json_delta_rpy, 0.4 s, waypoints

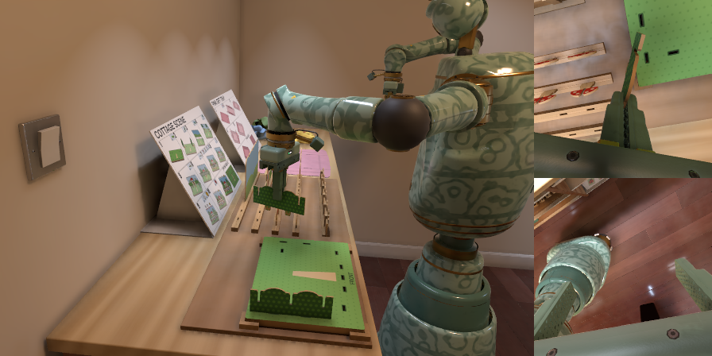R 283 -384 231, -1 0 -100, 0 -100 0, 110. L 438 402 129, 0 0 -100, 14 99 0, 2. Base. Camera 143 1210 461, 35 -88 -32, -92 -39 3

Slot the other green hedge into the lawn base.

{"left": {"position": {"x": -48.7, "y": 23.7, "z": -16.3}, "rotation": {"roll": 0.2, "pitch": 0.4, "yaw": 22.9}, "grip": 0.00}, "base": {"forward": 0.1, "left": -0.1, "turn_left": 0.0}}
